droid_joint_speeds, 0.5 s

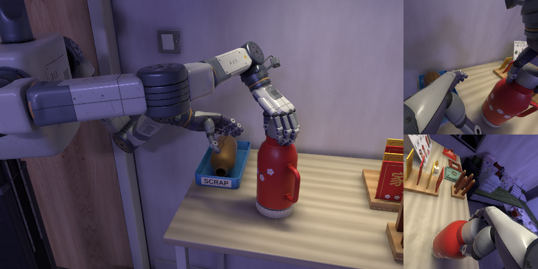R joints 93 4 -94 58 59 -98 103, 692 -51 1017, 0 0 -100, 63 -77 0, 55, tips 15 12 124, 21 82 125, 4 83 126, -12 75 121, -28 78 110. L joints 27 6 -44 115 -24 -96 110, 571 29 967, 62 -41 -67, -55 -84 0, 96, tips 15 26 114, 21 -120 115, 3 -121 117, -13 -122 112, -28 -117 93. Torso joints 701. Base. Camera 464 -888 1430, 2 90 -43, 100 -5 -5

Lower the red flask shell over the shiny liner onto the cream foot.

[-0.06, 0.59, 0.12, 0.56, 0.25, 1.10, -1.80, 0.58, 0.000, 0.000, 0.000, 0.000, 0.000, 0.000, 0.000, 0.000, 0.000, 0.000, 0.000, 0.000, 0.000, 0.000, 0.000, 0.00, 0.00, 0.00, 0.00, 0.00, 0.00, 0.00, 0.00, 0.000, 0.000, 0.000, 0.000, 0.000, 0.000, 0.000, 0.000, 0.000, 0.000, 0.000, 0.000, 0.000, 0.000, 0.000, 0.001, 0.000, 0.000, 0.000]
